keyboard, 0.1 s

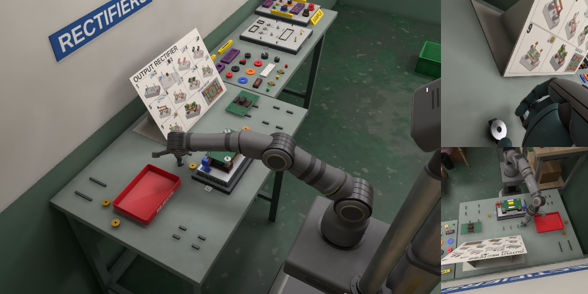R -143 1006 941, 1 100 0, -1 0 100, 19, tips 14 17 91, 14 61 91, 6 36 62. Base. Camera 1032, 0 71 71, 100 0 0

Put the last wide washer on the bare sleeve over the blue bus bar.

-
